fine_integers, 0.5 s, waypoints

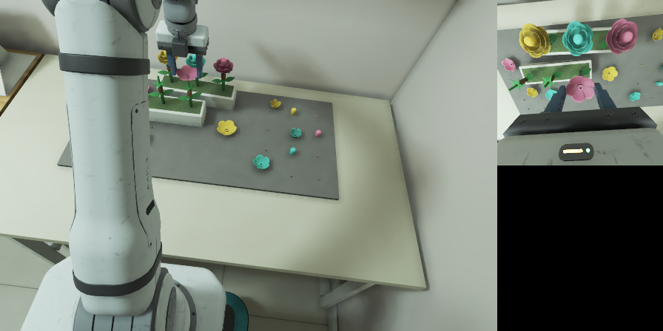R 628 42 190, 0 0 -100, 1 -100 0, 55. Base. Camera 13 -130 738, 54 -2 -84, 9 -99 8
62829,4163,19013,31401,93,-6,5491,0,0,0

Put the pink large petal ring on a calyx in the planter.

62873,4139,18379,31408,103,-3,5342,11,1,0
